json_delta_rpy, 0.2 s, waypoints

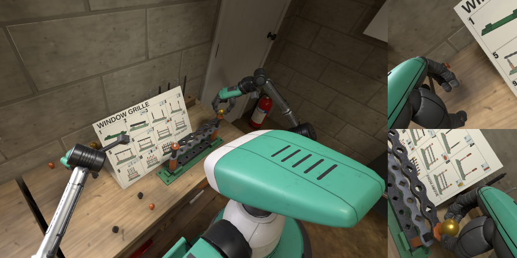R 436 -336 224, -1 2 -100, 81 58 0, 21, tips 15 30 124, 24 65 125, 7 66 124, -10 41 58, -22 41 52. L 524 234 214, 1 -2 -100, -100 1 -1, 39, tips 15 -20 124, 24 -74 126, 7 -74 125, -10 -40 66, -21 -39 59. Base. Camera 98 322 815, 41 -57 -71, -71 -69 15

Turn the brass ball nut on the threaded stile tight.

{"right": {"position": {"x": -2.1, "y": -0.5, "z": 1.4}, "rotation": {"roll": -0.5, "pitch": 0.5, "yaw": -27.0}, "grip": 0.06, "thumb": {"thumb_x": 2.0, "thumb_y": 19.0, "thumb_z": -6.0}, "index": {"index_x": -1.0, "index_y": -9.1, "index_z": -3.0}, "middle": {"middle_x": -1.0, "middle_y": -10.0, "middle_z": -3.0}, "ring": {"ring_x": -0.1, "ring_y": 0.3, "ring_z": -0.6}, "little": {"little_x": 0.1, "little_y": 0.5, "little_z": -1.3}}, "left": {"position": {"x": -1.0, "y": 1.1, "z": -0.7}, "thumb": {"thumb_x": 0.1, "thumb_y": -0.1, "thumb_z": 0.0}, "index": {"index_x": 0.2, "index_y": -0.5, "index_z": 0.0}, "ring": {"ring_x": -0.3, "ring_y": -0.3, "ring_z": -0.7}, "little": {"little_x": 0.5, "little_y": 0.3, "little_z": -0.9}}}
